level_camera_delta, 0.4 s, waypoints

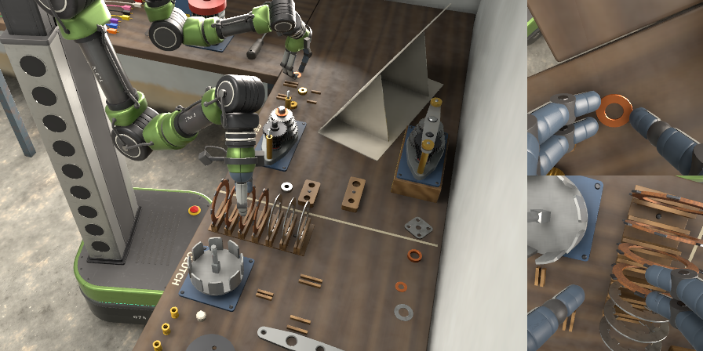R -52 881 777, 0 100 -1, -1 1 100, 48, tips 0 -33 145, 12 32 147, -12 32 146. L 95 1026 1441, -1 100 0, 72 1 69, 23, tips 0 20 146, 12 -20 146, -12 -20 146. Base. Camera 1863, -1 72 69, 100 1 0

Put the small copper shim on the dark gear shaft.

R500500500500500500501t500500500i500500500m500501501 L500501500500500500486t500491500i500506500m500506500 B500500500
